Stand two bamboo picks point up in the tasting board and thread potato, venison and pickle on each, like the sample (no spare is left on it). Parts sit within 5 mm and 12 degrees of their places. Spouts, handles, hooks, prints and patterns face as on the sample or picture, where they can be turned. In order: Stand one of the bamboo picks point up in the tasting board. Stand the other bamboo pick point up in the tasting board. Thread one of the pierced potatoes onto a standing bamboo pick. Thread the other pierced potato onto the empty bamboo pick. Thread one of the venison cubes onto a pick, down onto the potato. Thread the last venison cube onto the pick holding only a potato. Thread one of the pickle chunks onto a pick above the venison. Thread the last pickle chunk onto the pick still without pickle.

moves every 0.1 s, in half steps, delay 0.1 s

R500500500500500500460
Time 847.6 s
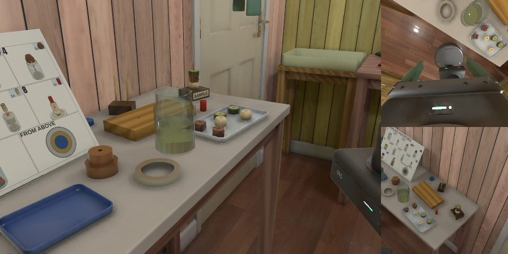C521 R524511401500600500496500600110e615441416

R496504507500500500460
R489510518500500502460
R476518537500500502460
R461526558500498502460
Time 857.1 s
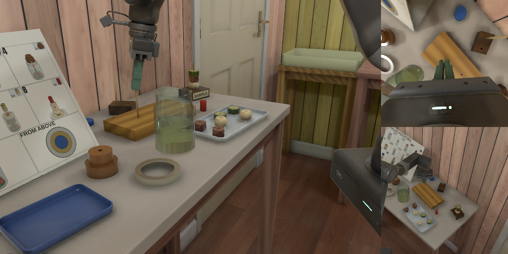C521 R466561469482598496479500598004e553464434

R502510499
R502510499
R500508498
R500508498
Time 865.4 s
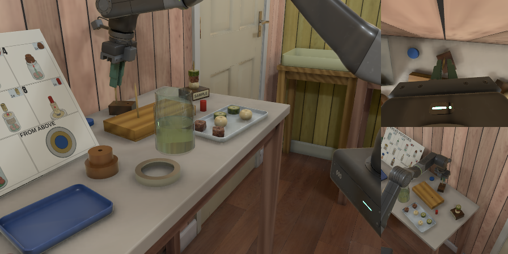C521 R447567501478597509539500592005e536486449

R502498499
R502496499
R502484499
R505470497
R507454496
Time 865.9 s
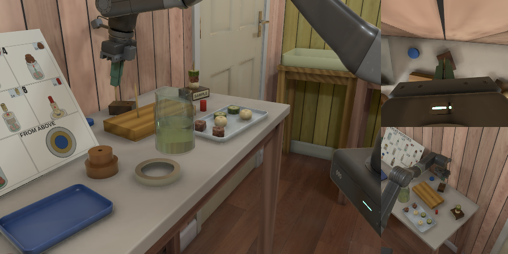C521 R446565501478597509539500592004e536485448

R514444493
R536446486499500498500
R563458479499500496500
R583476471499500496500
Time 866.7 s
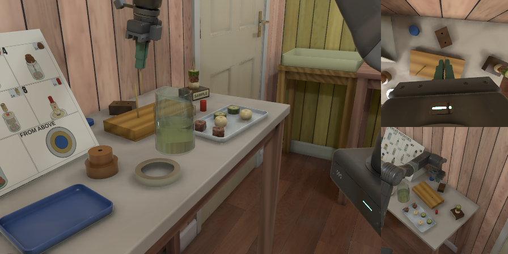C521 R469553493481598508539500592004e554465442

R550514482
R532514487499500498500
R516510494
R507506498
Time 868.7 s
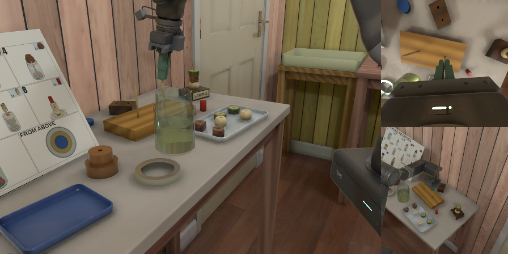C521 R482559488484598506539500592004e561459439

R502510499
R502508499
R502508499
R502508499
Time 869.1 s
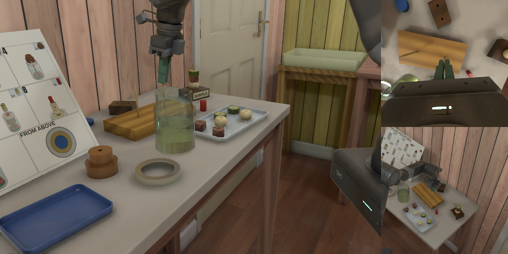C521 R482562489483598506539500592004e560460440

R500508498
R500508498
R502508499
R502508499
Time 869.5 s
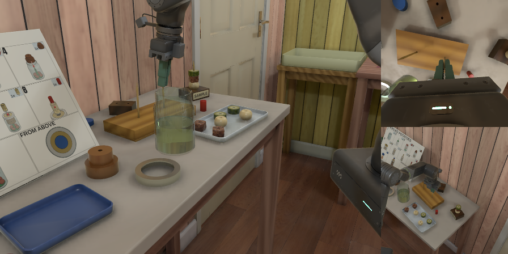C521 R482564489484598506539500592004e559461440

R502508499
R502510499
R502508499
R502504499
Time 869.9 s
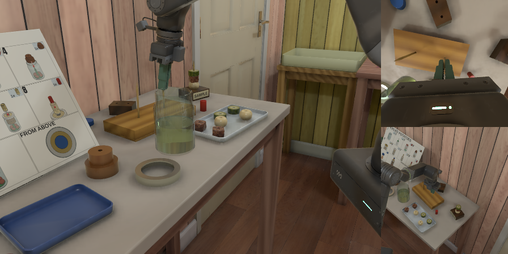C521 R482566489484598506539500592004e559461440

hold
hold
hold
hold
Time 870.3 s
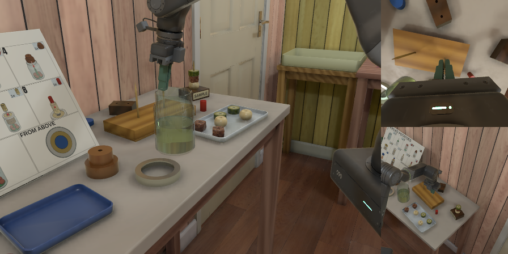C521 R482567489483598506539500592004e558462441

R502500499500500500540
hold
hold
hold
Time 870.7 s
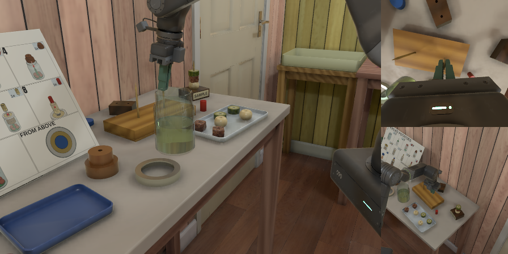C521 R482567489484598506539501592016e558462441

hold
hold
R500490498
R500478498
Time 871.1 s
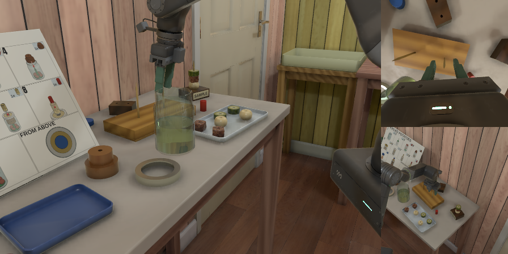C521 R482567489484598506539501592044e558462441

R507456498500500498500
R516432496
R532424494499500496500
R563438489498500493500
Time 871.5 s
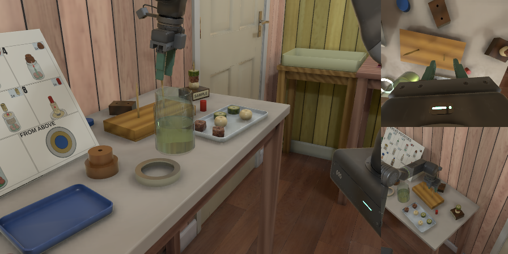C521 R484556488485599506539500592044e562459439

R588466485498500493500
R603492484498500493500
R607512483496500493500
R605528483496500493500
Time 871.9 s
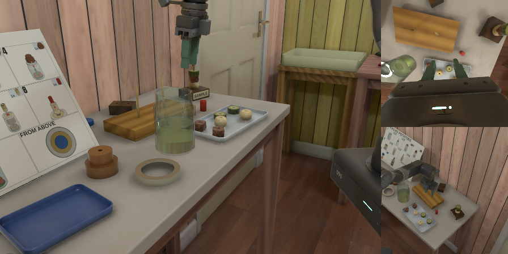C521 R504550485490599504539500592044e575451435

R603540484498500493500
R599548483498500493500
R593552484498500491500
R584558486498500491500
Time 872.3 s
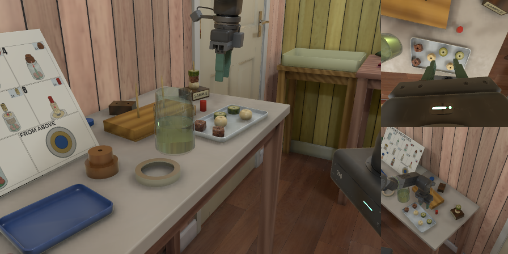C521 R526560482494600502539501592044e586447433

R569558488498500493500
R549554492497500495500
R530544495
R515530498500500498500
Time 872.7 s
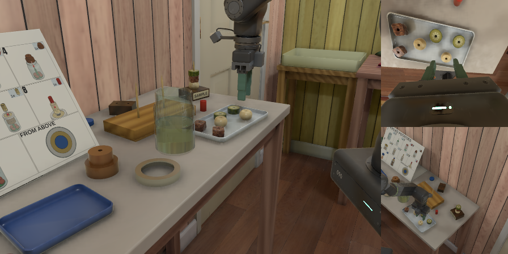C521 R539572480499600500539501592044e586447434

R507516498500500498500
R503506497
hold
hold
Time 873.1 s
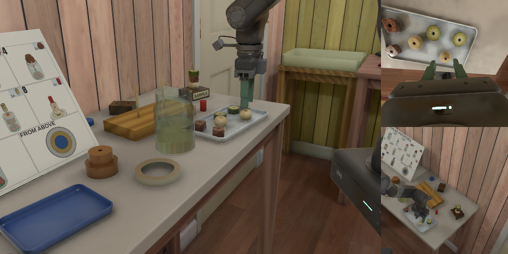C521 R540576479500600500539500592044e584448436

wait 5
R500500500
hold
R500500500
hold
hold
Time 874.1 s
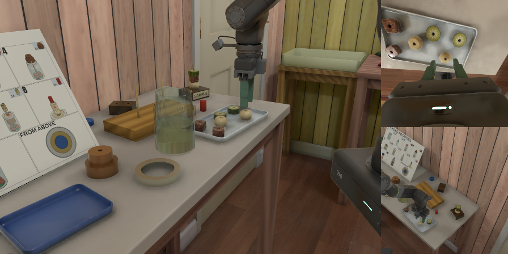C521 R540576480500600500539500592044e584448436

R502508500
R503518503
R503528503
R502532500
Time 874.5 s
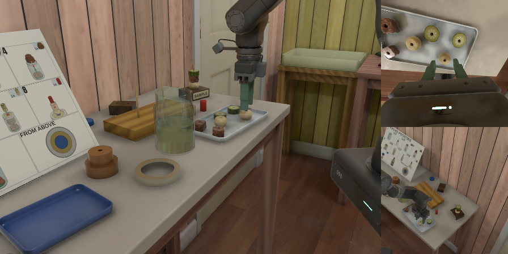C521 R540579480500600500539500592044e582449437

R500526498
R500514498
hold
R502500499
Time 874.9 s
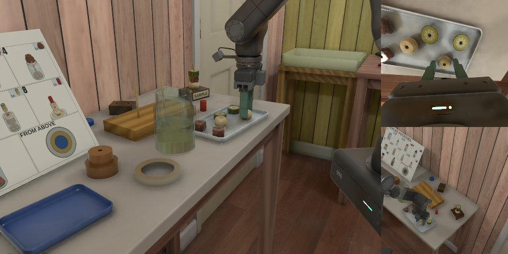C521 R540583480500600500539500592044e578451440

hold
hold
R500500498500500500496
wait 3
R502498500500500500496
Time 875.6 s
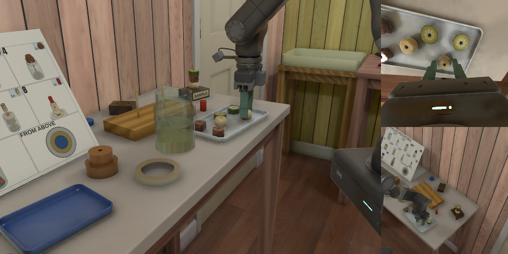C521 R540584480500600500539500592040e578451440

hold
R500498498500500500496
hold
R500498498
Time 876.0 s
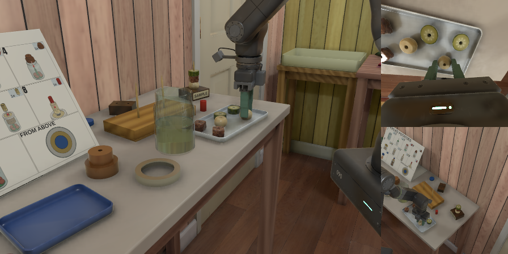C521 R540583480500600500539500592034e578451440

R502486499
R500470500500500500496
R489448501500504500500
R475432502500506500500
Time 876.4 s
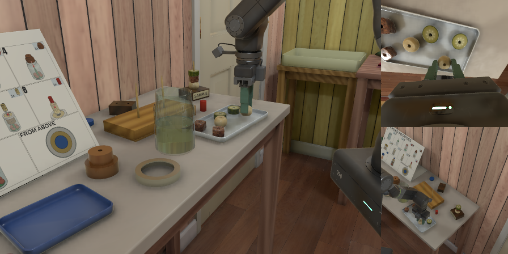C521 R540579481500600500539500592034e580450438

R451428504500508500500
R430432509500510500500
R419440513500512500500
R415444512500512500500
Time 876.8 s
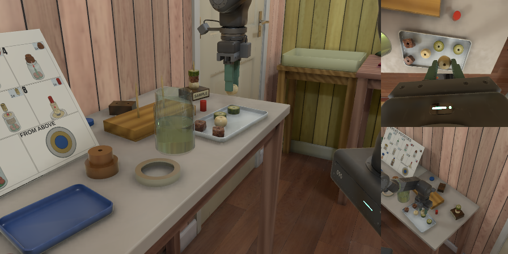C521 R528564482500600500545500589034e583448435

R411448511500510500500
R408452512500510500500
R408456512500512502500
R408458512500510502500
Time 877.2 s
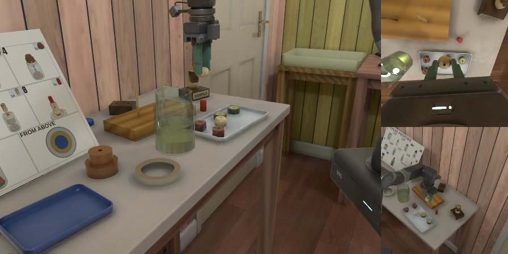C521 R507553486501600500553500585034e575451437

R413462511502510500500
R419468513502510500500
R432478510500508502500
R447486507500506502500
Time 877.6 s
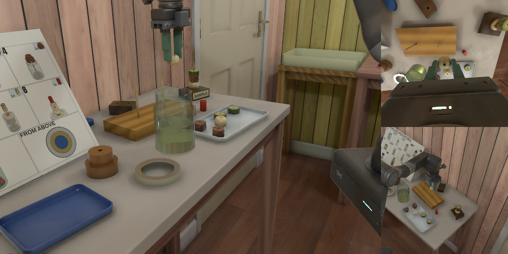C521 R488545489501600500559500581034e563458440

R464492503
R479496501500502500500
R492498500
hold
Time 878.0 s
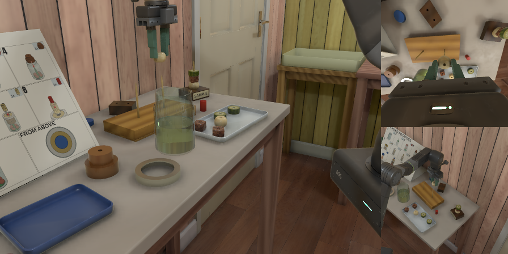C521 R481544490500600500561500579034e557463441

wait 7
R503498497
hold
hold
hold
R507508496
R510520492
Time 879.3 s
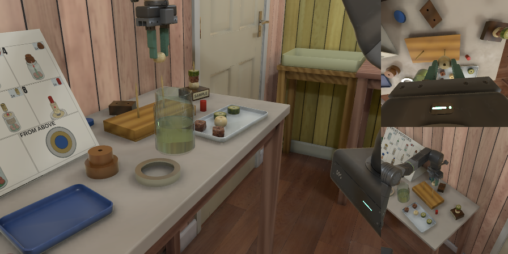C521 R481544490500600500561500579034e557463441

R508532492
R505536495
R503532497
R502526499
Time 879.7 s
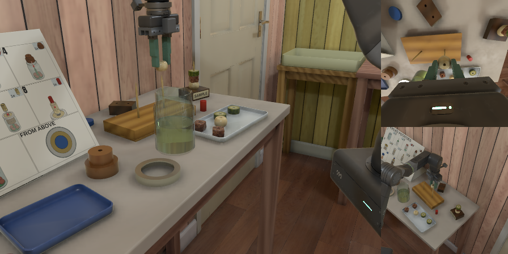C521 R482551489500600500561500579034e556463441

R502526499
R502532499
R505544497
R505556497
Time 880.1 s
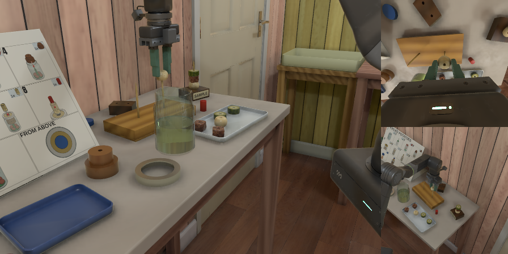C521 R482557489500600500561500579034e555465442

R505562497
R505562497
R505556497
R503546497
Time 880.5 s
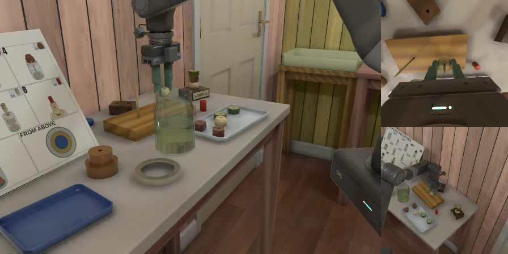C521 R483570488500600500561500579034e551468443

R502530499
R502518499
R502508499
hold
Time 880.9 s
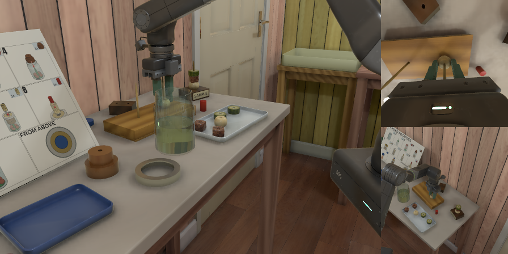C521 R483577488500600500561500579034e549470444

hold
R502498499
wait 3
R500498498500500500510
hold
hold
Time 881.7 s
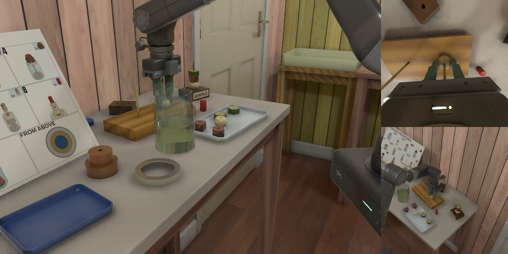C521 R483577488500600500561500579034e549470444

R502498499
hold
hold
R502494499
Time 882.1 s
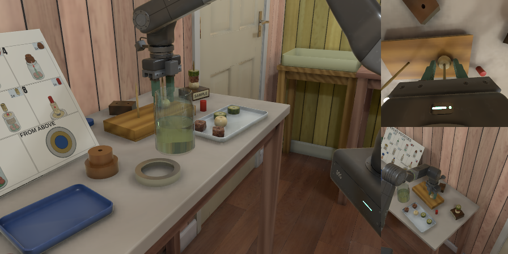C521 R483577488500600500561500579044e549470444

R502484499
R507476496
R522470487502502500500
R541472475
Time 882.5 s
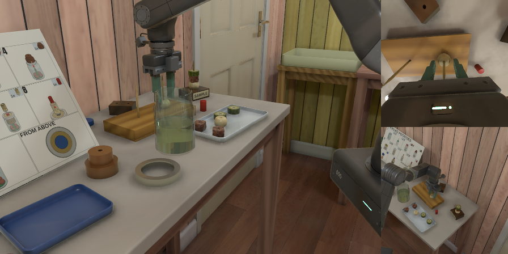C521 R484574488500600500561500579044e550469444

R567478463500504500500
R585490455500506500500
R593498451500506500500
R591504448500506500500
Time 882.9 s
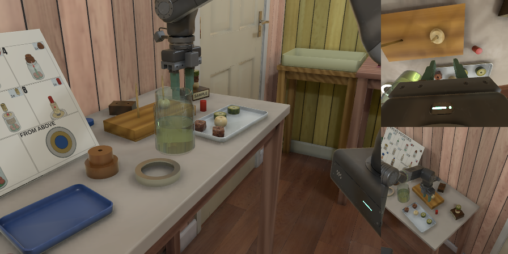C521 R499570480500600500564500577044e561460439

R588508452
R579512458500504500500
R564514466498504500500
R545514476498504500500
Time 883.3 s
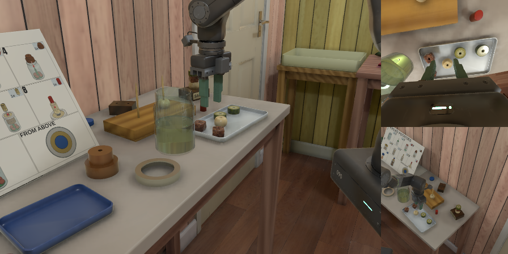C521 R517573470499600500567500574044e573452433

R526514486
R513512491
R505506495
hold
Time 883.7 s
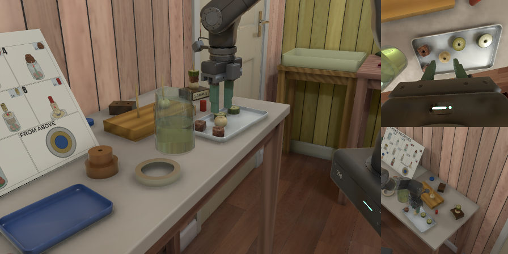C521 R522576467500600500568501573044e575450431

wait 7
R502500500
hold
hold
R500498498
hold
hold
R502506500
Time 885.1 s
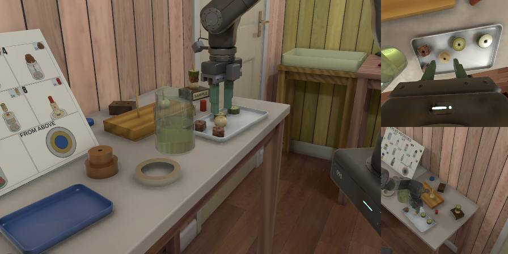C521 R522576467500600500568501573044e575450432

R501516502
R500526500
R500530500
R500526500
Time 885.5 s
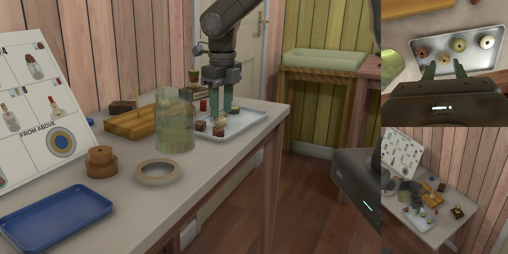C521 R522579468500600500568500573044e573452433

R502518499
hold
R502500499
hold
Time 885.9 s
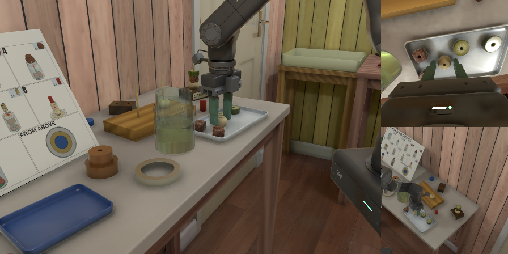C521 R521583468500600500568501573044e570453434

hold
R502500499500500500496
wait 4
R500498500500500500496
hold
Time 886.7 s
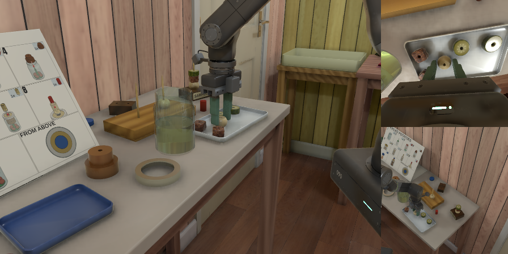C521 R522584468500600500568501573040e570453434

R502498499500500500496
hold
R502498499502500500496
hold
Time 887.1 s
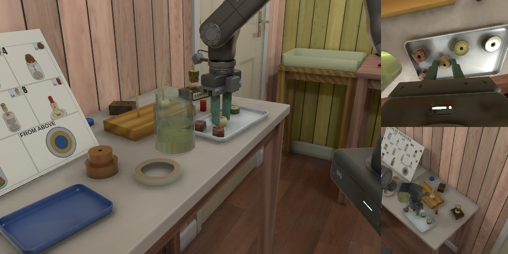C521 R522583468500600499568500573034e570453434

R500498498500500500500
R500494498
R502482500
R498466500
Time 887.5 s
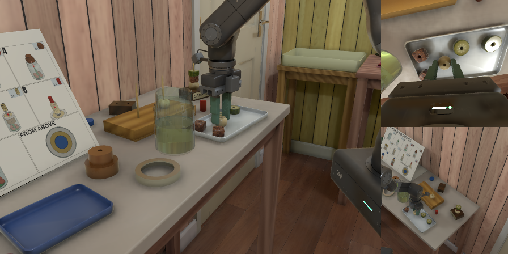C521 R521583467500600500568500573034e570453433

R488446499
R473432500
R450428502
R432432502
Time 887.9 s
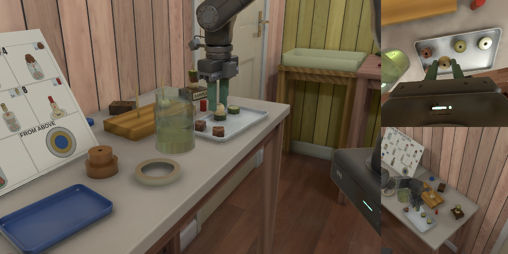C521 R518572468500600500568500573034e575450431

R421440503
R417446502
R415448502
R413450503
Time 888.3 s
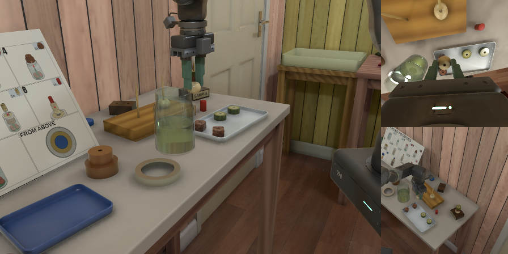C521 R501559469500600500568500573034e571452431

R411454503
R413460503
R419464503
R427472503
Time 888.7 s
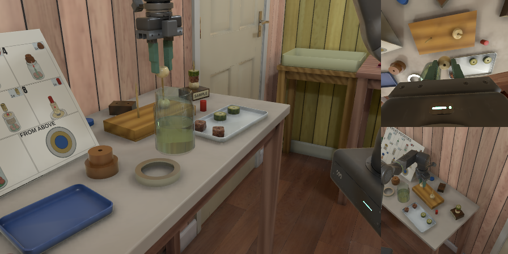C521 R482549470500600500568500573034e560459432

R440480502
R454488501
R471494499
R486498499
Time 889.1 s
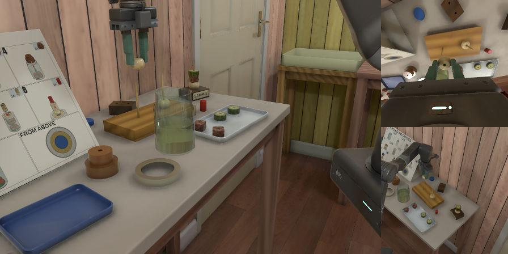C521 R468544470500600500568500573034e550466433

R496498499
hold
hold
hold
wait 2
